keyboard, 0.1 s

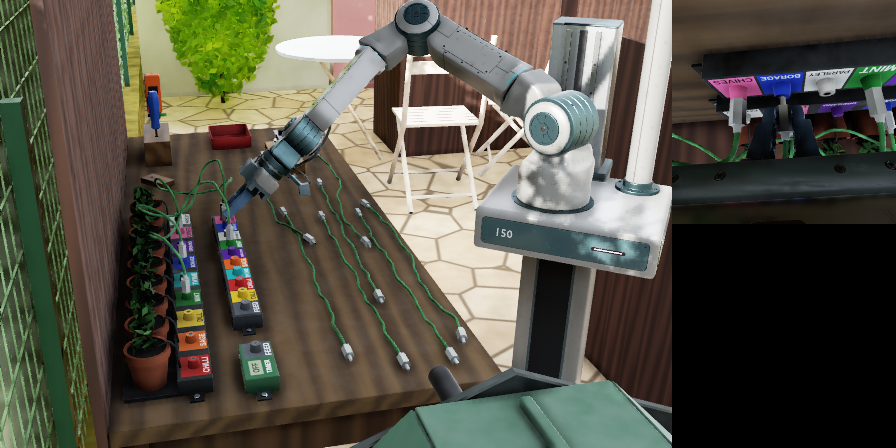R -231 631 1552, -71 69 -16, 22 0 -98, 15. Base. Camera 699, 0 39 92, 100 0 0

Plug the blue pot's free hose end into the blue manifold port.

> f3 x15
